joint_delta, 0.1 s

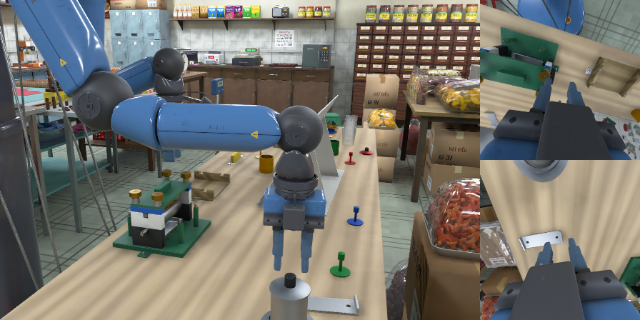R joints 10 21 69 0 -91 86, 557 -296 913, 0 0 -100, -100 9 0, 34. L joints -31 -17 127 0 -110 -158, 288 89 987, 0 0 -100, 17 99 0, 34. Torso joints 830. Base. Camera 491 -929 1273, -3 96 -28, 100 3 1

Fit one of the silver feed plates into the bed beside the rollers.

R499500498497503500500 L500500499500500500500 B500500500
